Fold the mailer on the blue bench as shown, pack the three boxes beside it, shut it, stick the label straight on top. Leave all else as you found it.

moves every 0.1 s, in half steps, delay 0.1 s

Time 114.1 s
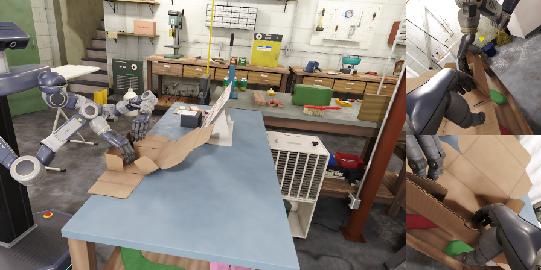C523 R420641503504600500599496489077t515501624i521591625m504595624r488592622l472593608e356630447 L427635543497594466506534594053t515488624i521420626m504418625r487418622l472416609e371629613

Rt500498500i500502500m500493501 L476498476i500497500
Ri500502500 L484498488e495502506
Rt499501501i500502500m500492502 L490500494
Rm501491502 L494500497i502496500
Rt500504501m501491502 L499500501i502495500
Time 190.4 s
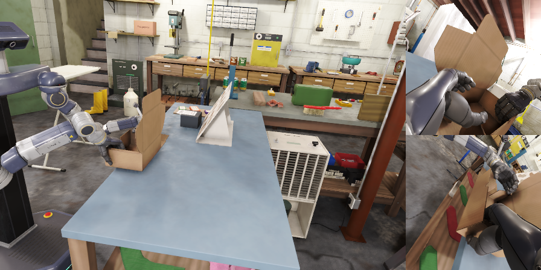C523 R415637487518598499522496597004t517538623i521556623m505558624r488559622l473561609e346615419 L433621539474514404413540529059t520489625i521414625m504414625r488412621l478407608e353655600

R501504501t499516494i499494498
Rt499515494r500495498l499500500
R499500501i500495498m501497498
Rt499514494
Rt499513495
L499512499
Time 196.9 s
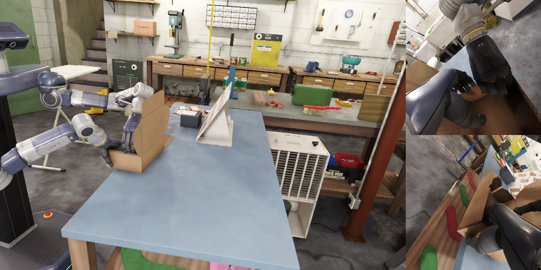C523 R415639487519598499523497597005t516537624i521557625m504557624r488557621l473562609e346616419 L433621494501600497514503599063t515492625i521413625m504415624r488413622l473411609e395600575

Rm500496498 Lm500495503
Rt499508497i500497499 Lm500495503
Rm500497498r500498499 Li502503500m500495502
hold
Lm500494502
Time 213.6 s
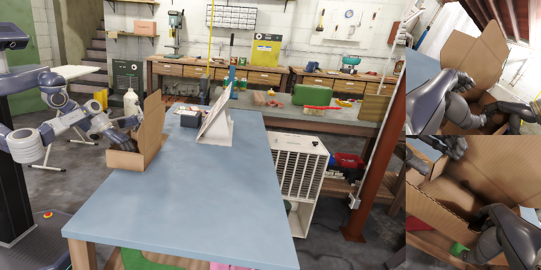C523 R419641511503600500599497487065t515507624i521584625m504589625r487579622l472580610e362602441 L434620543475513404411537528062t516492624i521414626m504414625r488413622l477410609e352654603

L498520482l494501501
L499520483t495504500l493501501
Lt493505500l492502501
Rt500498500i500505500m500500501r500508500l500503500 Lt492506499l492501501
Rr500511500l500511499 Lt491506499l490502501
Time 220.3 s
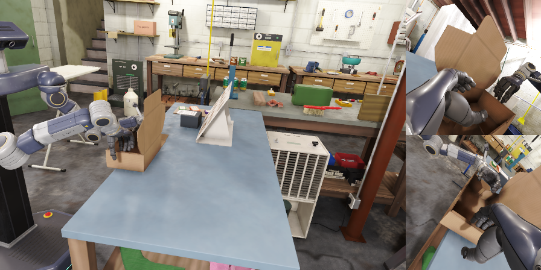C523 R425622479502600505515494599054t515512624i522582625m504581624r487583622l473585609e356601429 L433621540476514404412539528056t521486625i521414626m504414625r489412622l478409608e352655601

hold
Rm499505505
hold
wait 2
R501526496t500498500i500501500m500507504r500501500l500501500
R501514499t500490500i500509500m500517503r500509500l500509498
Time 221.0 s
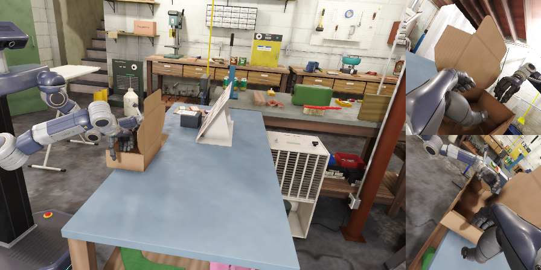C523 R425622479503600506515494599055t515512624i521582625m504582626r487583622l473585609e356602429 L433621540476514404412539528056t521486625i521414626m504414625r489412622l478409608e352655601

R501496501t500482500i500514500m500524501r500516499l500515496
R502480513i500513500m500526500
R505466542494502500500i500509500m500508497r500509499
R507470568497504497500m500497498
R512488589497504497500m500493499e521482543
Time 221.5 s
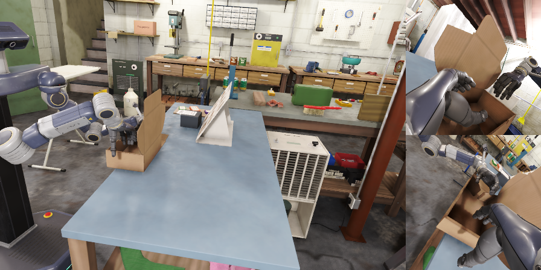C523 R426617484501600502516498599093t515494624i521598626m504605626r487599621l473599605e359598433 L433621540476514404413539528057t520486625i521414626m504414625r489412622l478409608e352655601

R515504597497504495500m500496499e521490548
R518532588498504496500e517510547
R521558567498504496500e515522540
R524578530e505532521
R524586497500502497500
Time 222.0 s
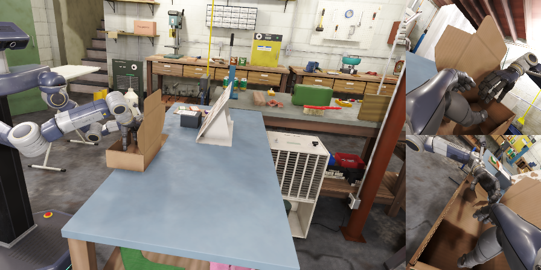C523 R431625506504600499520500598091t515494624i521599626m504600625r487600621l473599605e363598445 L433621540476514404413540528056t520486625i521414626m504414625r489412622l478409608e352655601

R516574488
R508556491
R504542496 L500514500
R501530499 L500512503
R499520499m500500501 L502502513
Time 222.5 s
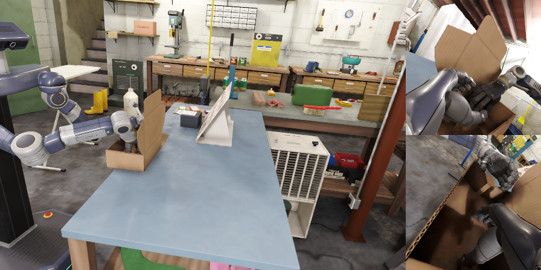C523 R434641504505600500521499598091t515493624i521599626m504599624r487600621l473599605e363607446 L433621540475514404413539528056t520486625i521414626m504414625r489412622l478409608e352655601

R499522499 L506490524
Rt500502500 L507480525
R498522496i501501499 L505474521t499503500l497501501e508484518
Rt500503501m500502501 L502482513l499500500
Rt500504501i501502499
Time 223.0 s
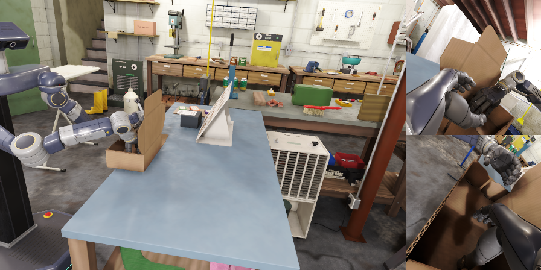C523 R435641505506600500521498598091t515492624i521598625m504598625r487600621l473599605e363607445 L434617545475514404412538528062t515492625i521414626m504414625r488413622l473411609e353653604

Ri500501500m500503501
Rt500505501 Ll499496499
Ll499496499
Ll499496499
Rt500505502m499504502 Ll500499500
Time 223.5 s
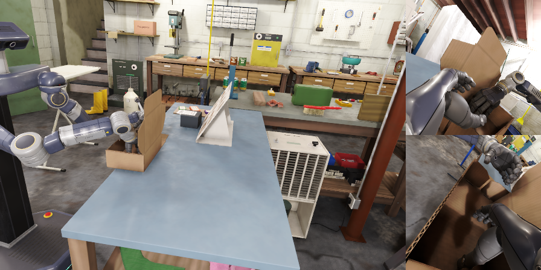C523 R435641505506600500521499598092t515493624i521600625m504598625r487600621l473599605e363607445 L434616546475514404412538528063t515492625i521414626m504414625r488413622l472411609e353652605

Rt500506502
L500502500l500501500
hold
Rt500502501i500499501m500502501l500502499
Rt500504501i500497501m500499500l499500500
Rt500509502i500494501m500498500 L497498506503498497500t500493500i500504500m500505500r500505500l500506500
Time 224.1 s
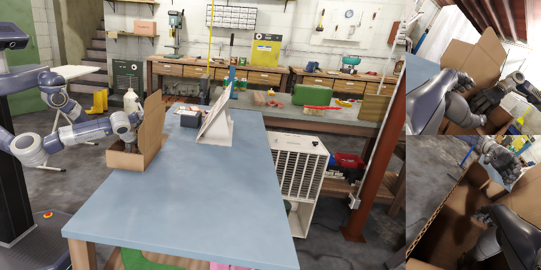C523 R434641504506600501521498598090t515494625i521600625m504599626r487600621l473600605e363607445 L434617546475514404412538528063t515492625i521414626m504414625r488413622l473411609e353652604

Rt500512502i500493501m500497500l500499501 L491496516508494491500t500491500
L483498525516490485500t500497500i500504500m500505500r500505500l500505500
Rt500511502i500495501m500498501 L479504532522486482500t500497500i500505500m500505500r500505500l500504500
Rt500510502i500496501m500499501 L478510534523484480500t500498500r500505500
Rt500508502i500497501 L478514531523484477500t500496500i500502500m500501500
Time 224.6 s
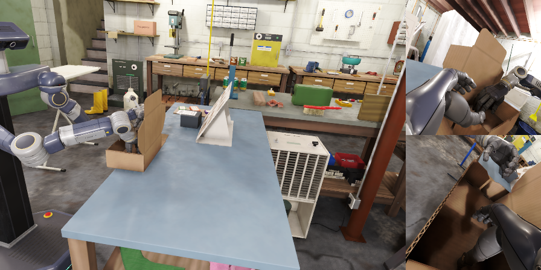C523 R435641505506600500521499598089t515494625i521598626m504598625r487600621l472599605e363607445 L431617551485526405414544526052t515486625i521419626m504420625r488419622l473418609e349653607

Rt500507501 L478520531526486477500t501485498i500507499m500503500
Rt500506501i500498500 L478524531526486477500t500497499i500503499m500501500e462512504
Rt500509502i500496501 L478526528524486479500t500503500i500501500
L476528527524486479500i500497500
Rt500508502i500497501 L476532527524484479500
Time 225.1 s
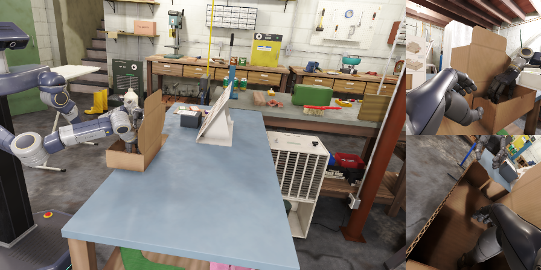C523 R435641505506600500521498598089t515493625i521598626m504598625r487600621l472599605e363607445 L426624560507549413421556525040t515479624i521425625m504423625r488422622l473420609e339657607

Rt500509501 L476532527523484477500i500499500
Rt500511502i500495501m500498501 L477532523523486477500
Rt500512502 L480532520524486479500
L483532517524484479500
Rt500511502i500496500 L489532512526484477500
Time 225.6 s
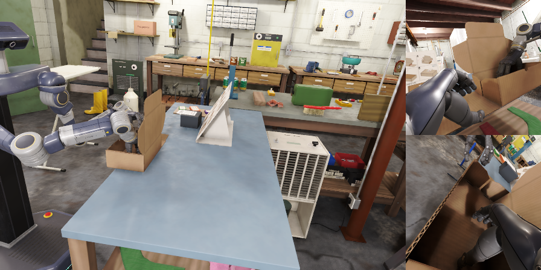C523 R434641505506600500521498598089t515494625i521597626m504598625r487600621l472599605e363607445 L420633568531563429430566528046t515484625i521423625m504423625r488422622l473420609e327664598

Rt500510502 L495532506526486477500
L500530500524486479500
Rt500508502i500497501m500499501 L505532497523486480500
Rt500507501i500498500 L510532495522486482500
Rt500506501 L518526489516490485500
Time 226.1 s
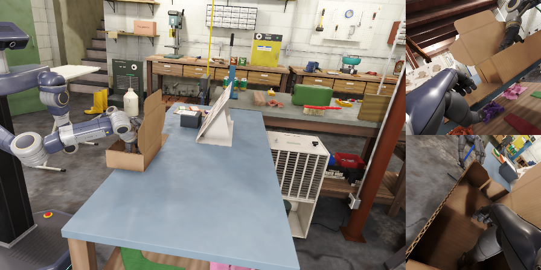C523 R434641505506600500521498598089t515494625i521597626m504598625r487600621l472599605e363607445 L420642571554568451440573534046t515484625i521423625m504423625r488422622l473420609e320670583

Rt500508501i500497500 L530516484509494492500
Rt500508502i500498501 L533500487503502497500
Rt500506501i500499500 L527482494498510496500
Rt500504501i500500501m500500501 L517466499497518495500
Rt500505501 L506454503494528495500
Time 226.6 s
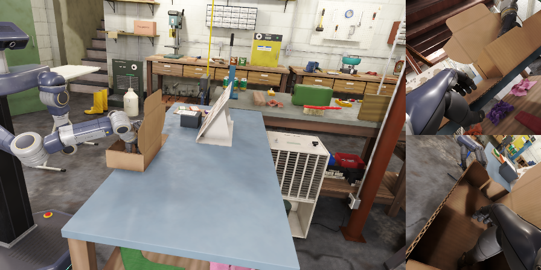C523 R434641505506600500521498598088t515494625i521597626m504598625r487600621l472599605e363607445 L427644568561566456446575539046t515484625i521423625m504423625r488422622l473420609e322669584

L499450504494534495500
Rt500506501i500499500m500499500 L497452506496534496500
Rt500509501i500497500m500498500 L499454501499536499500t499499500
Rt500510502 L501456496501536501500t498498499
L502456491504536501500
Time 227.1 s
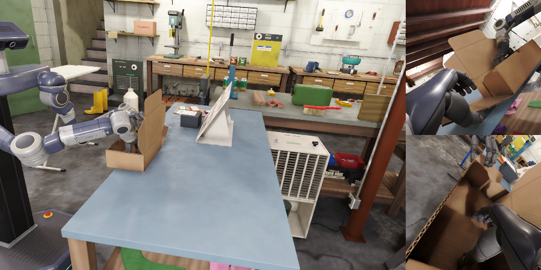C523 R434641505506600500521498598089t515494625i521597626m504598625r487600621l472599605e363607445 L427631568546563437463578550047t516486625i521423625m504423625r488422622l473420609e333661603

Rt500508501i500498500m500499500 L502456489506536503500t498497499
Rt500506501i500499500 L503456484507534504500t499496500
L503456476507534504500t499495500
Rt500505501i500499500m500500501 L502454467510534504500
Rt500503501i500501500 L502454462511532502500t500495500
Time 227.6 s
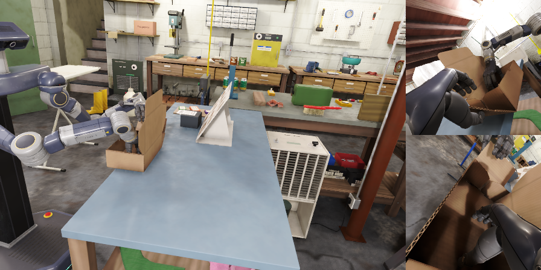C523 R434641505506600500521499598089t515494624i521597626m504598625r487600621l472599605e363607445 L427619564522567429481574564047t515486624i521423625m504423625r488422622l473420609e351646614

L503452454507528501500
Rt500502500 L504448447500522500500e553454494
Rm500501500 L509452441497516500500t500496500
Rt500504501 L515462441497510500500
Rt500503501 L518476441t501497500
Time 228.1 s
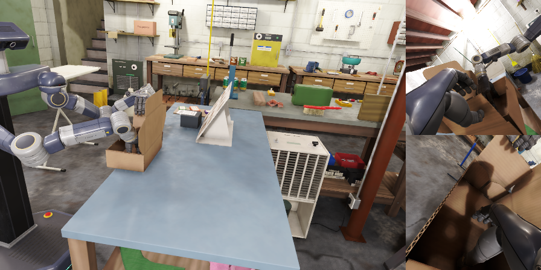C523 R435641505506600500521498598089t515493624i521597626m504598625r487600621l472599605e363607445 L428606551503570429497571570045t514483624i521423625m504423625r488422622l473420609e367632614

L515492441500502500500
L508506443500502500500t500499499
L504518445t500500499e508510483
L499530451e499518486
L496540459t499499500e494524486
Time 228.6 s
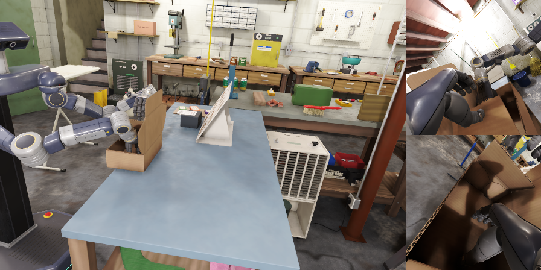C523 R434641505506600500521499598089t515494625i521597626m504598625r487600621l472599605e363607445 L431604535501570429499571570044t515483624i521423625m504423625r488422622l473420609e373631608

L496538472
L497526489t499500500
L496504510
L498476533t500502501
L499462552500496500500t501504501
